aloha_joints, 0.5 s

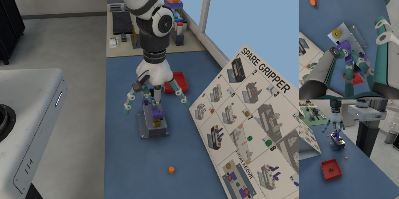R joints -34 19 127 0 34 -63, 405 231 131, 1 0 -100, -12 99 0, 5, tips 0 -10 146, 89 -29 145, 6 9 146, -6 9 147, -97 -32 142. Torso joints 760. Camera 364 -261 548, 4 77 -64, 100 -6 0
[-0.589, 0.339, 2.211, -0.006, 0.586, -1.094, 0.03, 0.000, -0.010, 0.146, 0.089, -0.029, 0.145, 0.006, 0.009, 0.146, -0.006, 0.009, 0.147, -0.097, -0.032, 0.142, 0.760]

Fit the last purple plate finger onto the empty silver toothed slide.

[-0.589, 0.340, 2.211, -0.005, 0.585, -1.094, 0.05, 0.000, -0.011, 0.146, 0.089, -0.029, 0.145, 0.007, 0.010, 0.146, -0.006, 0.010, 0.146, -0.097, -0.032, 0.142, 0.760]
